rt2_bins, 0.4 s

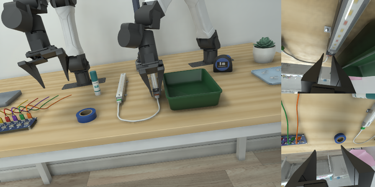R 338 -321 118, 36 15 -92, -19 98 8, 75. L 354 -7 24, 48 1 -88, 8 100 6, 26. Camera 1000 -76 317, -91 3 -40, 9 99 -15

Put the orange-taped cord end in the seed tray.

0 128 128 128 128 128 128 0 127 130 123 130 129 128 166
